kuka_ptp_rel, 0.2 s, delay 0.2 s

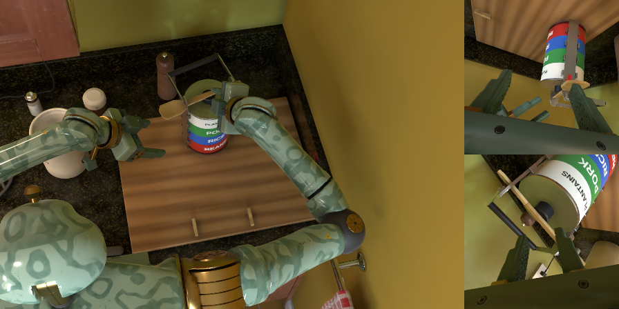R joints 33 66 -25 115 81 -70 -28, 520 -334 263, 69 25 -68, -72 22 -66, 34. L joints 71 5 -72 92 83 -73 28, 444 -172 257, 20 -67 -71, 96 29 0, 75. Torso joints 471. Base. Camera -253 -162 1489, 45 -13 -88, -18 -98 5

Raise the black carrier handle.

R: PTP_REL {A1 8.02, A2 -6.57, A3 -4.31, A4 -8.61, A5 2.10, A6 -7.60, A7 -6.37}
L: PTP_REL {A1 0.06, A2 0.16, A3 -0.15, A4 0.94, A5 -0.21, A6 -0.31, A7 0.97}
